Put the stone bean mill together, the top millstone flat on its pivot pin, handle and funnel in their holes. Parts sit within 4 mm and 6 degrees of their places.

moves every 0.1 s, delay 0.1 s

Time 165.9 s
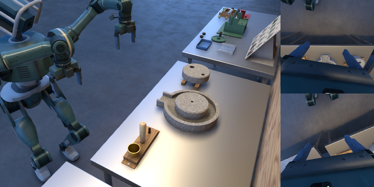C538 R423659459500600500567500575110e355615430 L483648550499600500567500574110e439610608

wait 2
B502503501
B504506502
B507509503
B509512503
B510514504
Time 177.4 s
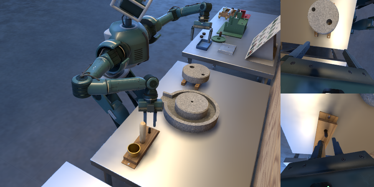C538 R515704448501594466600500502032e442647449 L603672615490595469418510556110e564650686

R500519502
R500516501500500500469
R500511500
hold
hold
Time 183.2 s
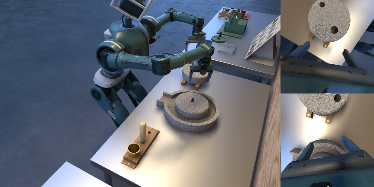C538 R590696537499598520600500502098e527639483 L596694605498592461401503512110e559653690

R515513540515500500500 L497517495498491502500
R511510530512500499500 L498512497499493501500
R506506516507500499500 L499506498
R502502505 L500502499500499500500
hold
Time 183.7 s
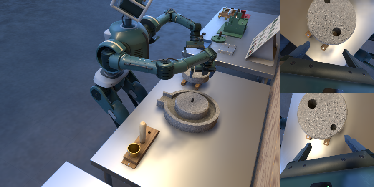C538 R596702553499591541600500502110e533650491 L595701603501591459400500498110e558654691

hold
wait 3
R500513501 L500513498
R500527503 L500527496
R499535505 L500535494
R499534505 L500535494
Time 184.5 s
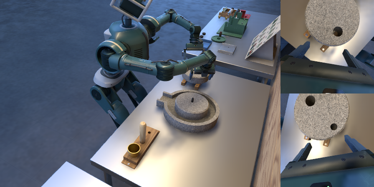C538 R596707554499591541600500502110e533653491 L595707602501591459400500498110e559654690

R499526508 L500526491
R499514512 L500514488
R499506514 L500506487
R500500513 L500500487
R500493512 L500493487
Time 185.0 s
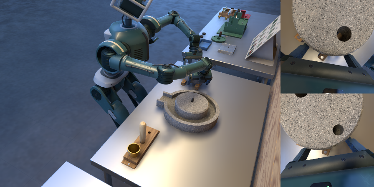C538 R595719558499592540600500502110e535659494 L595719598501592461400500498110e564656687

R500486513 L500486487
R500479513 L500479487
R499474514 L499475489
R499479515 L499480489
R499486515 L499487489
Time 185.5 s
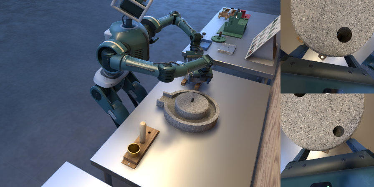C538 R596715558499593537600501502110e535656495 L595715597500593464400499498110e565656685

hold
hold
R495479511505504499500 L499480485494504499500
R492469505505508499500 L500469479494508499500
R489463497506511498500e495490489 L500463471495511499500e517491485
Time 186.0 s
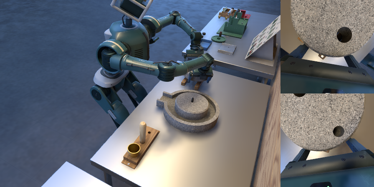C538 R595714558498593536600501502110e535655494 L595714597500593464400499498110e566655685

R486464491506512498500e484480471 L498466464495512499500
R485467485506513498500e480477468 L496470457494513499500
R484471482505513498500e477481469 L494473454494513500500
R484473480505513498500 L493475451494513500500
R484474479505513498500 L492476450494513500500
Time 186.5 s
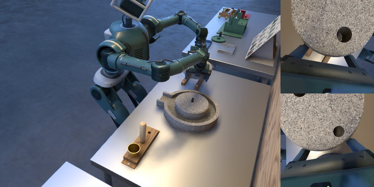C538 R587701544507593535598500479110e525645478 L596701583491593464402498521110e577652674

R485474479505513497500 L492477450494514500500
R486476479505513497500 L491478449494514500500
R487479478505512497500 L490481448495513500500
R487481478505512497500 L489482447494513500500e516493456
R488483478505513496500 L488484447494514501500e513492454
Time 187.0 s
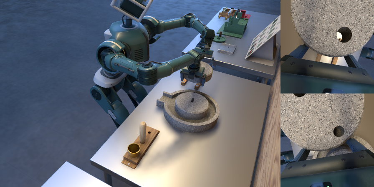C538 R578695528514594532591500458110e509640463 L596695563483593467409498541110e589649652

R488485477505513496500 L487486447494514501500e510495454
R489487476504512496500 L486488446494513501500
R490487476504512496500 L485489445494513502500
R490487476504513496500 L484489446494513502500
R490488476503513495500e469498489 L483489446494513502500
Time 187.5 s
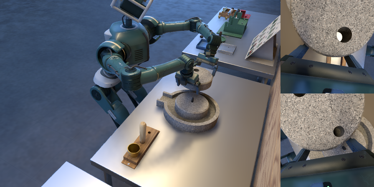C538 R568693507522594527577501436110e492640453 L594693538475593472422498563110e594647627

R492488476503512495500e470498491 L483489447494513502500
R493488476503512495500 L482489447494513502500
R493489477503512495500 L481490449495513503500
R495489479503511494500 L481490452495512503500
R497490483502509494500 L481492459495510503500
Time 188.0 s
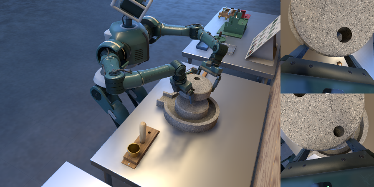C538 R560693492527594522562500422110e476641448 L592694516470593478437498578110e590648599

R500491489502507495500 L482493467495508503500
R504490497502504495500 L484492478
R507489503
hold
hold
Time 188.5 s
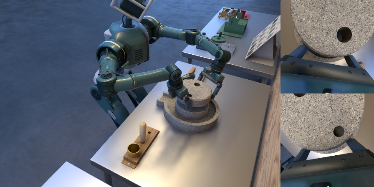C538 R556694482529594518552500415110e469642447 L590695502467593481447499585110e583649584

hold
R509493508502501494500 L486494493495502504500
R510498509501501494500 L488500494494502504500
R510501508 L487503493495502503500
R510501507 L487503493
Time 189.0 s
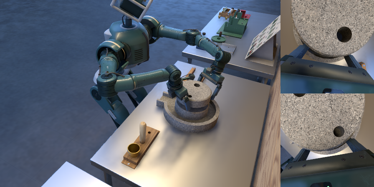C538 R556696483530594517551499414110e470643447 L590697503467592480448500585110e584651585

R509502507 L485504493
R509503507 L485504493
R509502506 L485503492
R509500506e501499500 L485501492e500503500
R509501506 L486502492e500503502
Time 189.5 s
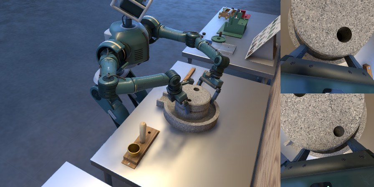C538 R556703483530594517551499414110e470645447 L591703503467592480448500585110e584654585

R509501506501501496500 Le501503501
hold
hold
R507500504 L489501493
R506500503 L492500495
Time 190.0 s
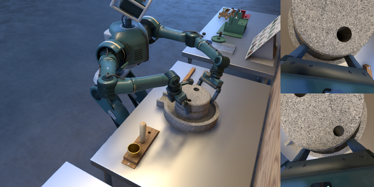C538 R556703483531593518551500414110e469645447 L591703503467592480448500585110e584653585

R504500502 L495499497
R502500500 L498499498
R497498497 L503498501
R493496495499500498496 L507494504497501502500
R490490494497497500500 L510485507497500503500
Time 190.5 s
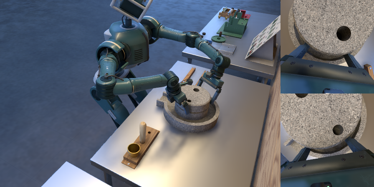C538 R556703483533592519551499414110e467646447 L591703503465591478449501586110e584654585

R490484494495493502492 L510477507496500506500
R489478493493489505500 L512468510495500509500
R487475491491487506494 L513462514495500510500
R485475490490486506500 L512459518494500511500
R484478487491486506494 L510461522494500511500
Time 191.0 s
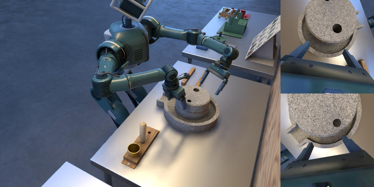C538 R550693479526596513564493424094e465643447 L598689508454584471449501586110e586651589

R483482484491486506500e494490501 L509464525494500511500e509491519
R481485482490486506494 L508465526495501511500
R479489480490486506500 L506471523496501509500
R479493477491486506494 L504480516497500507500
R479494475491486505500 L502490508498500504500
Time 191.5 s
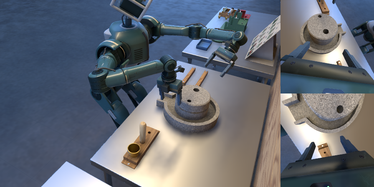C538 R539684470513599500583489446082e461639447 L602670521439570463449500586110e590647598

R478494474490487505495 L500497503
R478494474490486506500
R478494475490486506494
R478494475490486506500
R479495475490486506494
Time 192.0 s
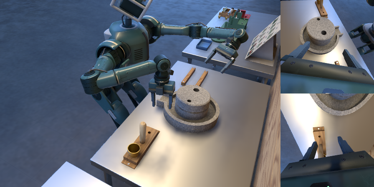C538 R529681457506599487595490469067e453641448 L603667523436567462449500586110e590647600

R479496475490486506500
R478496474491487506496
R476499472492489505500
R475503471494492503500
R475507474497495502500
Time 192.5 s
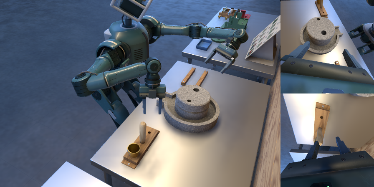C538 R515678441501595469600498498056e443645449 L603667523436567462449500586110e590647600

R480509479
R489506488
R496502496
hold
hold
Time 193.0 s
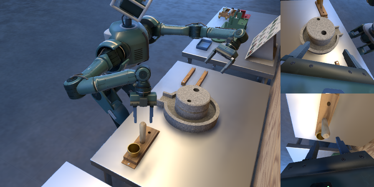C538 R507681432501594466600500502056e434650452 L603667523436567462449500586110e590647600

R500512500
R499524500499500500496
R499529499
R499528500500500500495
R500526500
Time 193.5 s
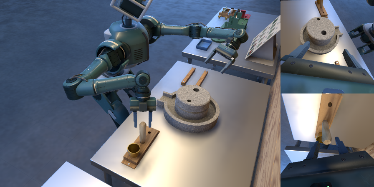C538 R506690432501594465600500502052e432652452 L603667523436567462449500586110e590647600

R500522500500500500460
R500512500500500500460
R500504500500500500460
R500501500
hold
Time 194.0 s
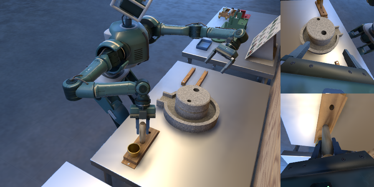C538 R506699432501594465600500502031e431653453 L603667523436567462449500586110e590647600

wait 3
R500488500
R502475502
R511467508
R520465515e525483492
R527462520e531477491 L501500500
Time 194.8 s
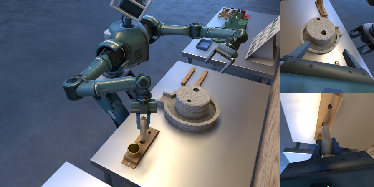C538 R507692432501594466600500502030e434651452 L603667523436567462449500586110e590647600

R529462522e534473493
R530465523
R532466524
R534471526
R537475528
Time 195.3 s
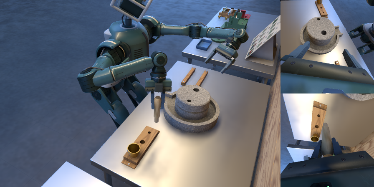C538 R524670445500594465600500502030e453637448 L603667523436567462449500586110e590647600

R539482529e541470509
R540489530e538465515
R541494531e539469518
R542498531e541480518
R542500530e543488518
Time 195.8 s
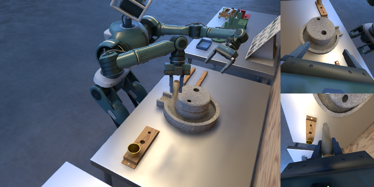C538 R546661461500594465600501502030e476621455 L603667523436567462449500586110e590647600

R540502530e541492519
R533505525
R524508518
R513505509
R504501503
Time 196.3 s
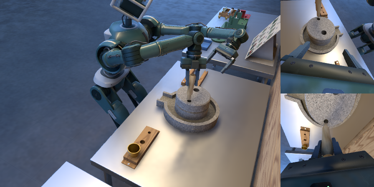C538 R564663475500594465600501502030e497617464 L603667523436567462449500586110e590647600

hold
R500500500
hold
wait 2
R498504499
R497507498
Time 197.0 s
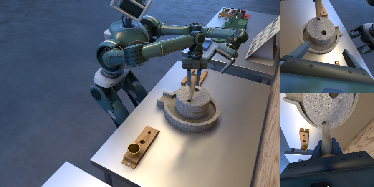C538 R566664477501594465600500502030e498617465 L603667523436567462449500586110e590647600

R498509499
R499509500
R500513500
R500517500
R500519500
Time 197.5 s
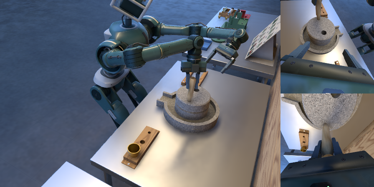C538 R565669476500594465600500502030e497619463 L603667523436567462449500586110e590647600

R500517500
R500510500
R500503500
hold
hold
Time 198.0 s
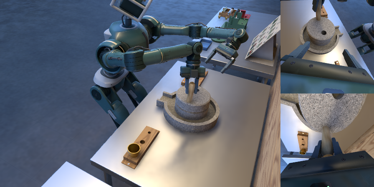C538 R565675476501594465600500502030e498622462 L603667523436567462449500586110e590647600

R500502500501500500520
hold
hold
R500500500
hold
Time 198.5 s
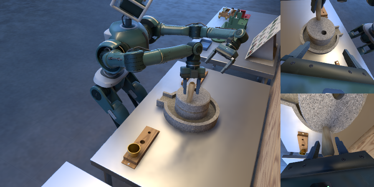C538 R565676476501594466600500502050e498622462 L603667523436567462449500586110e590647600

hold
R500492500
R500478500
R498464499
R495454496e492480507
R485460487500500500504
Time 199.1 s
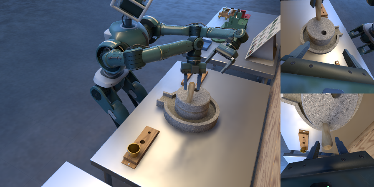C538 R565667476501594466600500502050e497619463 L603667523436567462449500586110e590647600

R472479475e467492490
R463499466500500500506e457499484
R461511464e455509481
R462518465499500500504e458518480
R463523467e459522482
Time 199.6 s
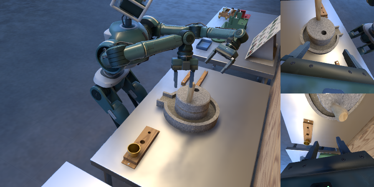C538 R550659462501594466600500502058e479616457 L603667523436567462449500586110e590647600

R464526468500501501503e461523486
R464526468
R464526468500500500504
R464526468
R464526468500500501503
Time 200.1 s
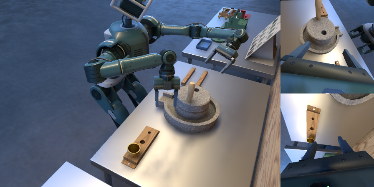C538 R530672444501594466600499502069e456631450 L603667523436567462449500586110e590647600

R464526467
R464526468500500500504
R464526468
R466528469
R468531471
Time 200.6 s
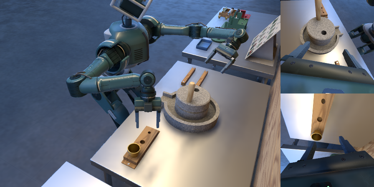C538 R510687427501594466600499502076e436648451 L603667523436567462449500586110e590647600

R472531475
R479528481
R487519489499500501503
R494509496
R499502499
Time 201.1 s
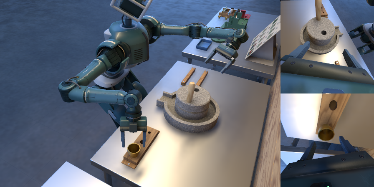C538 R496702415501594466600500502079e425658456 L603667523436567462449500586110e590647600

hold
hold
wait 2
R502509501500500500497
R503517502500500500494
R502519502
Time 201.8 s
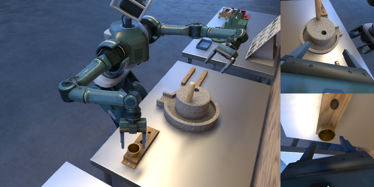C538 R496704415500594466600500502076e425658456 L603667523436567462449500586110e590647600

R501517501500500499481
R501511500
R500505500
hold
R500502500500500500493
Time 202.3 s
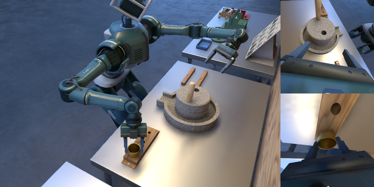C538 R497711415501594465600500502058e425658456 L603667523436567462449500586110e590647600

hold
R500502500501500500504
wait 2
R500489500
R502475503
R508466514
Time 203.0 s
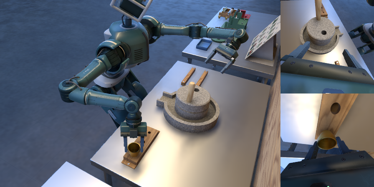C538 R497708415501594466600500502058e425658456 L603667523436567462449500586110e590647600

R515465526
R519465532
R521465535
R521467536
R522468538
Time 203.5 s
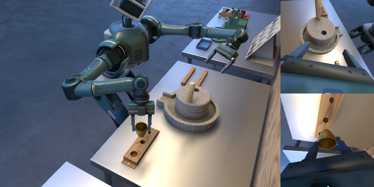C538 R506689431501594466600500502058e431653453 L603667523436567462449500586110e590647600

R523472539e527473493
R524476541e530469495
R525480542
R526485544
R527490545
